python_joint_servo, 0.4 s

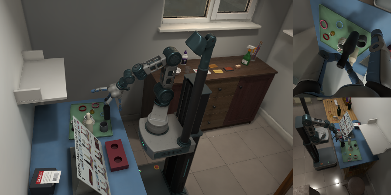R joints 118 -119 -12 136 16 24 -76, 348 -227 219, 50 -24 -83, 42 91 -1, 17, tips 0 -17 156, 111 0 149, 0 19 157, -111 0 149. Torso joints 590. Base. Camera 542 1027 1211, -28 -75 -60, -95 29 8
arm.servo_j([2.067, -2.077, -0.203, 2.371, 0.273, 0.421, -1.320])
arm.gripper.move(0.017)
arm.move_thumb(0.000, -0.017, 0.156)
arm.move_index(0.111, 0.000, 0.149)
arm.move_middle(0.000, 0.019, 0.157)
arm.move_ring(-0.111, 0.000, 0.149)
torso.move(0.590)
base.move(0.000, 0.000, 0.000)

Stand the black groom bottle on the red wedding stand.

arm.servo_j([2.023, -2.141, -0.294, 2.262, 0.126, 0.681, -1.506])
arm.gripper.move(0.002)
arm.move_thumb(0.000, -0.007, 0.151)
arm.move_index(0.105, 0.000, 0.152)
arm.move_middle(0.000, 0.002, 0.147)
arm.move_ring(-0.104, 0.000, 0.153)
